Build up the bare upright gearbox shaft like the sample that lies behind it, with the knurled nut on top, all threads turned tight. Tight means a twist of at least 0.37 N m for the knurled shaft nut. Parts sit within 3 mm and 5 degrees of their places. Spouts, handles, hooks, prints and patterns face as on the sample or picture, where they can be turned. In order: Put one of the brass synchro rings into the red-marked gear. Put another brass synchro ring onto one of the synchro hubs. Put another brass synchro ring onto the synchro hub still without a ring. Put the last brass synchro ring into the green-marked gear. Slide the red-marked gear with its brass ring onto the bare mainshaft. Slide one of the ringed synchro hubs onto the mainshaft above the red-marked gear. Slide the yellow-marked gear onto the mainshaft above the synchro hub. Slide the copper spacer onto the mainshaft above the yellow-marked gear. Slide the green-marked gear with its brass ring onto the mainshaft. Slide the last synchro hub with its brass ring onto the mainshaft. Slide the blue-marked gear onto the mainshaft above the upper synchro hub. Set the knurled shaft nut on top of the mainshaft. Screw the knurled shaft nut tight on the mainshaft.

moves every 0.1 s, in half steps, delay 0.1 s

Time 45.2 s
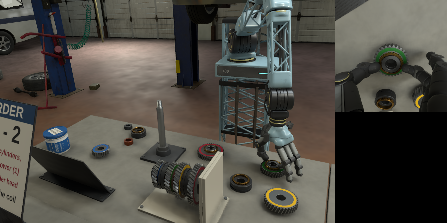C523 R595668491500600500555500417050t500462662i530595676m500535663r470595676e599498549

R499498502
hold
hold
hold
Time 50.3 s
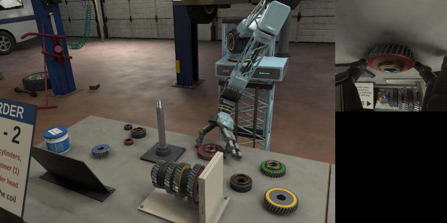C523 R538671530462582457574500433119t500426676i530625657m500568678r470625657e610510542

Rm500495500
Rt500505501i500499500m500495501r500499501
Rt500516502i500496504m500480501r500495504
Rt500527501i500493506m500462498r500493506
R499498502t500534499i500492506m500449493r500492506
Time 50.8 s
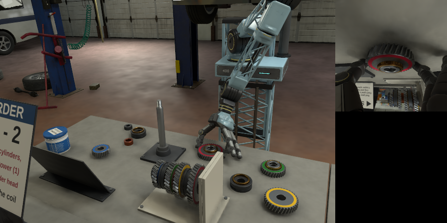C523 R538671530462582457574500433113t500428677i530623658m500565678r470622659e610510543

R499496502i500490508r500492506
R500494500t500534499i500494504m500448492r500492506
R500490500i500496503r500492505
R500478500r500492505
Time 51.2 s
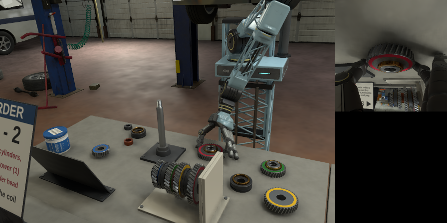C523 R538671530462582457575500433111t500430677i530611668m500564678r470612667e610509543

R496462503499500502500i500497502r500492505
R496440503499498502500r500492505
R494412506499494502500r500492505
R485394506500484500500i500499501r500492504e480404575
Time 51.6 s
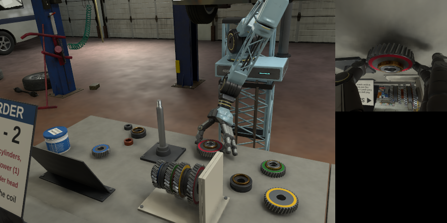C523 R538663530462582457575500434111t500430677i530608670m500564678r470602673e610503546

R471388507500474500500e480410575
R461398509500468500500e468424571
R459408508500466500500i500500499r500498501e442426578
R457412508500464500500e421424587
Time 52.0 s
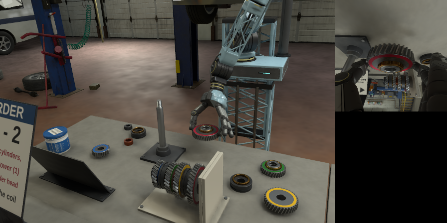C523 R532643531471582451586500450111t500430677i530606672m500565678r470596676e605485561

R455414507499464502500e417426594
R457416508499464502500e423434597
R460418506500464500500e434446592
R459418505500464500500e447456585
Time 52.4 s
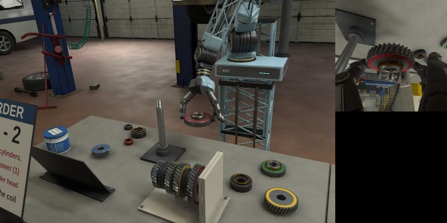C523 R524627532484582445596500473111t500430676i530602674m500564678r470595677e590470578

R459420505500466500500e457466575
R459420505500466500500e473478558
R459416505500464500500e491488534
R450414505500462500500e488496518
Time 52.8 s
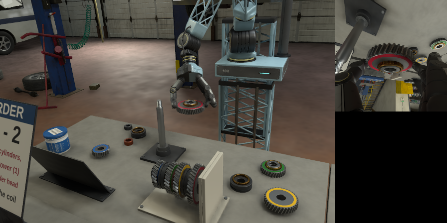C523 R515612533499582443600500498111t500430676i530602674m500564678r470595677e582463592

R436414504500458500500e468504508
R416428509500458500500e448518488
R399456511500462500500e429536459
R398482508500470500500e421548448
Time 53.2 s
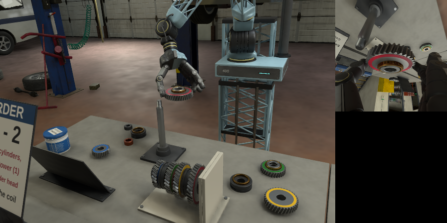C523 R502598534516582445596500527111t500430676i530602674m500564678r470595677e577463593

R409500505500478500500e423550454
R431502506497486501500e436540472
R453500507497492501500e452522492
R475496505499496502500e470508504
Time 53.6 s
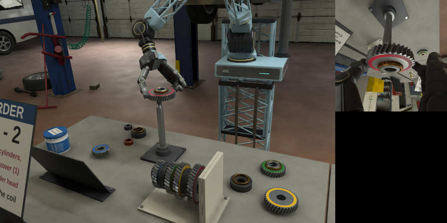C523 R485599535524582448591500542111t500430676i530602674m500564678r470595677e562472583

R489494503e487502507
Re497498505
hold
hold
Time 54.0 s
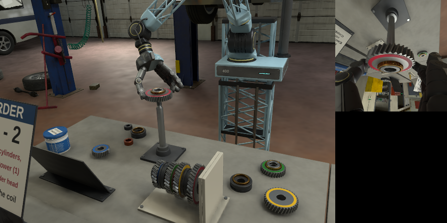C523 R482599535525582448590500543111t500430676i530602674m500564678r470595677e558474583

hold
hold
R504492502
hold
hold
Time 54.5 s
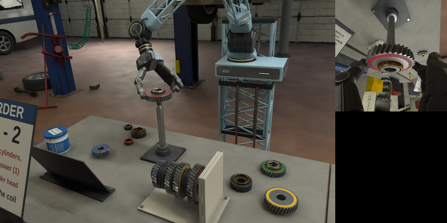C523 R483599535524582448590500543111t500430676i530602674m500564678r470595677e558474584

hold
R499504497
R501516494
R500526496
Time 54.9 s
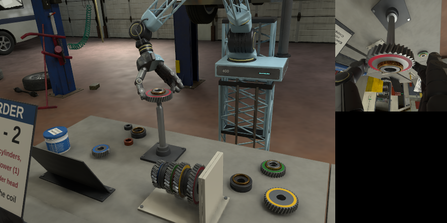C523 R483600535524582448591500542111t500430676i530602674m500564678r470595677e558474583

R500526500
R500526504
R501524503
R502526501
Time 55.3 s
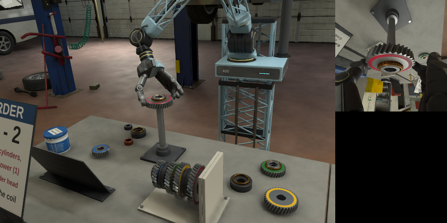C523 R483607534524582448591500542111t500430676i530602674m500564678r470595677e555477580

R501526503
R501532503
R501540503
R501560503
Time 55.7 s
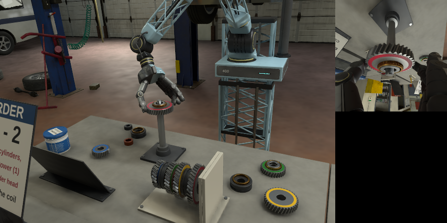C523 R483615534524582448590500543111t500429676i530602674m500564678r470595677e553480577

R501576503
R501586503
R501586503
R501586503
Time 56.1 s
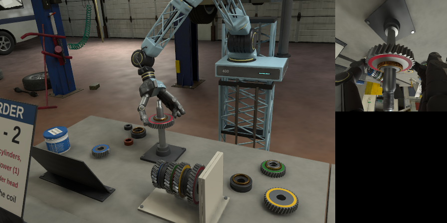C523 R483632534524582448590500543111t500429676i530602674m500564678r470595677e546489572

R501586503
R499582502
R501572503
R501550503e479542480
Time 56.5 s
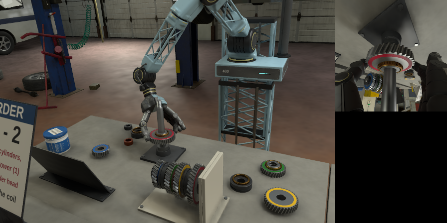C523 R483650534524582448590500543111t500430676i530602674m500564678r470595677e537501566

R502530501e488530484
R502516501e493518492
R501510503e492512498
R501504503e496508500
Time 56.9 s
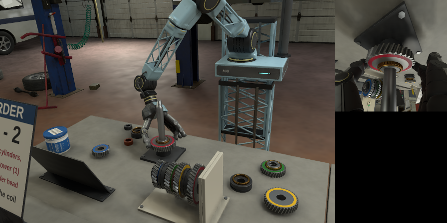C523 R483658534524582448591500542111t500429676i530602674m500564678r470595677e534508562

Re497504501
hold
hold
R502506501t500528500i500506497m500456494
Rt500524502i500510494m500463498r500505497
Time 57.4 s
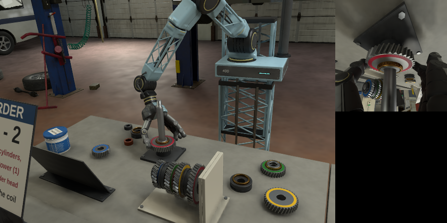C523 R483658534525582448591500542111t500429676i530602674m500564678r470595677e534508562

Rt500508505i500506496m500487504r500515492
Rt500489502i500511492m500511504r500521487
Rt500480499i500515488m500523500r500520487
Rm500520498r500515489
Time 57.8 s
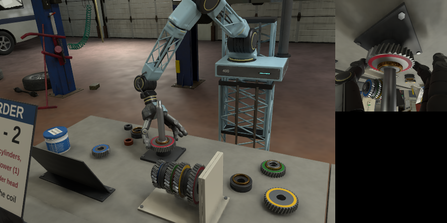C523 R482658534524582448591500542116t500427679i530611668m500566681r470608669e534508562

Ri500509493m500516497r500510492
Rt500496499m500508498
Rt500497499
R499500502t500500499m500499499
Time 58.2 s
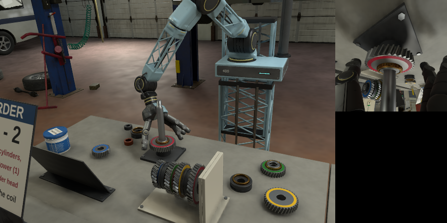C523 R483659534524582448591500542152t500409676i530625657m500590679r470623658e534509562

R495494513t500505500m500495500
R487486529t500508500m500492500
R475476550t500510500m500491500
R466470570t500503501m500496501
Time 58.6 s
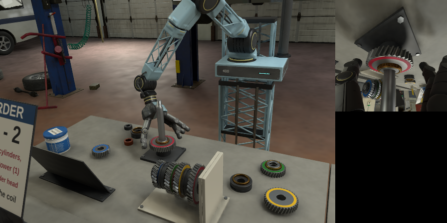C523 R482658536524582448591500542148t500413676i530624658m500585679r470624657e533508563

R458470586t500511503i500498502m500481504r500495504
R453474591498502499500t500499499i500501499m500499499r500501500
R446488591500508500500t500502498m500499498
R442502591500510500500t500502498m500501497
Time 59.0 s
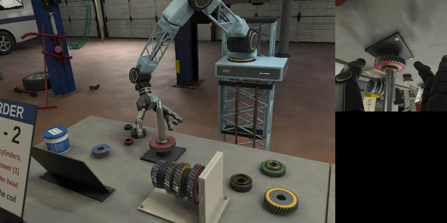C523 R474652552523582448591501542127t500421678i530623659m500571681r470622659e527505571

R440512590500512500500t500507499m500494499
R440516590501514498500t500510500m500491500
R440516590500516500500t500511500m500490500
R442518587500514500500t500508500m500489500
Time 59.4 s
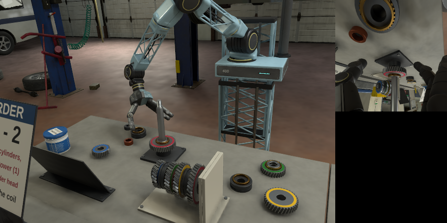C523 R461653571519582446594500534120t500426676i530623659m500569678r470624657e516508578

R445522577500514500500t500507500m500496500
R452530563500512500500t500506500m500496500
R470534534t500504500m500496500
R488532509500504500500t500506500i500499501m500482499r500496504
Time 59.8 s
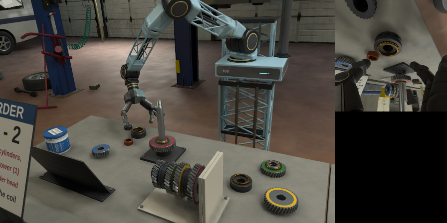C523 R450658586514582444597500525103t500435676i530623659m500561678r470625657e505515586

R500520496t500498500i500502498m500499500r500501500
Rt500501500i500502498
Rt500502500i500502498m500503500r500501499
Ri500503497m500503500
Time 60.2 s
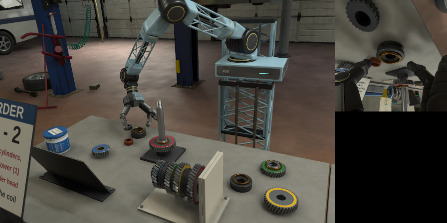C523 R448663587514581444597500523095t500436676i530623659m500555678r470624658e503518587

R499500497i500502498m500501500
R500508496t500502500m500499500
R499516493t500503500i500504497m500499500r500502498e499514488
R499524493m500500499
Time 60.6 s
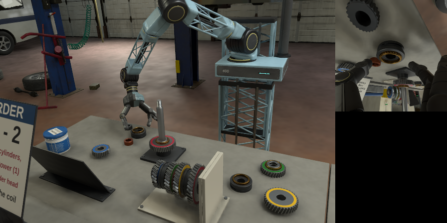C523 R448663587513582444597500523094t500439676i530622660m500556678r470623659e503519587

R500526496i500502498m500501500
R501526498r500503497
R500522500
R500512500
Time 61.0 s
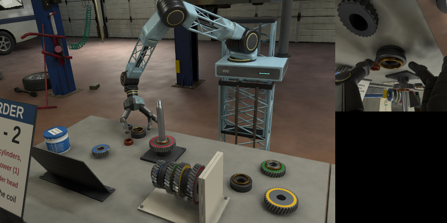C523 R448668586514582444597500523092t500441676i530625657m500556678r470622659e501523585

hold
hold
hold
R500502500m500498500r500502498
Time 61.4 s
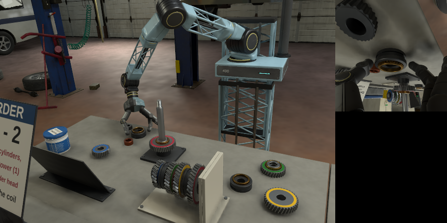C523 R448670586513582444597500523092t500441676i530625657m500557678r470622659e500524585

Rt500504500m500495500
Rm500495500
Rm500495500r500503497
Rt500503500m500495500
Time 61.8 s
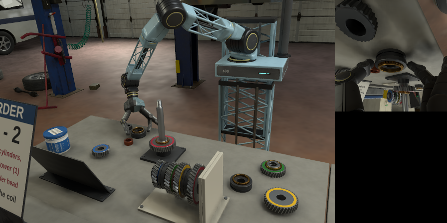C523 R448670586513582444597500523085t500444676i530625657m500552678r470621660e500524585

Rt500504500m500495500
Rt500504500m500495500
Rt500504500m500499500
R500498500t500504499m500493499
R500494500t500516498i500494505m500475496r500501499
R500482500t500527495i500493506m500458489r500497502
R501466498t500531494i500492506m500454486r500494505
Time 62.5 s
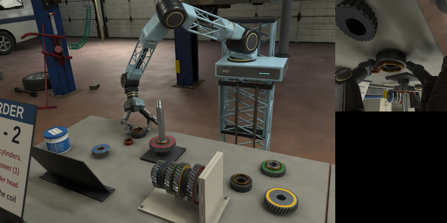C523 R448670586514582444597500523075t500448676i530623658m500547678r470620661e500524585

R504440497t500534493i500492506m500453485r500494505
R507416492500498500500i500492506r500495503
R513400480500496500500i500492505r500496503
R523394467500494500500i500492505r500496503
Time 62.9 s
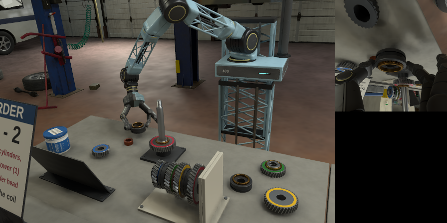C523 R449660585514582444597500523073t500449676i530613666m500546678r470611668e505516586

R531398455500494500500i500492505r500495503
R533400447500492500500i500492505r500498501
R535404444500492500500i500492505
R535404444500492500500i500494503r500498501
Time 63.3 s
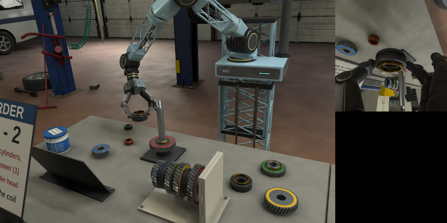C523 R454639577515582445596500527073t500449676i530603672m500546678r470606671e518500584

R538404443500492500500
R537404445498490499500i500498501r500496502e572444498
R537404445498490499500i500497501r500496502e570448501
R538406443498492499500e569450508
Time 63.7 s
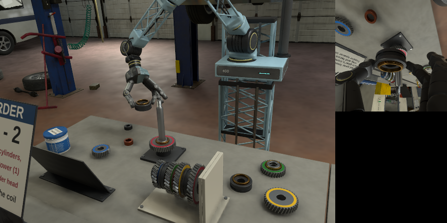C523 R462620565518582446595501532073t500449676i530597675m500546678r470604672e534487583

R539406441500492500500r500496502e568450514
R540412440500492500500
R545430429500492500500
R550454420498492499500r500497501
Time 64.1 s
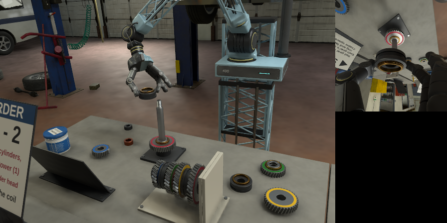C523 R470602554521582447593501538073t500449676i530594676m500546678r470600674e548477585

R550478420498494499500
R544498431500494500500
R534506450r500498501
R522504468
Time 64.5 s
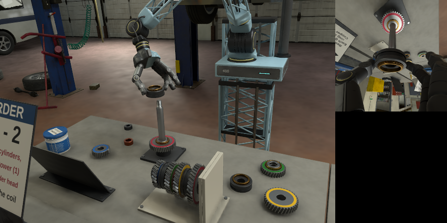C523 R480597538524582448591500542073t500449676i530594676m500546678r470596676e557474584

R509500487
R502496496
hold
hold
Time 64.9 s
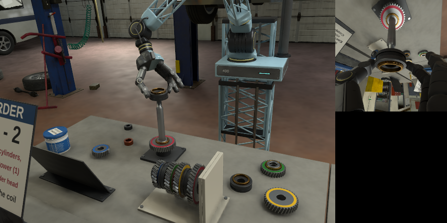C523 R482598534524582448590500543073t500449676i530594676m500546678r470595676e559474583

R501508503
R501522503
R499530502
R499530502
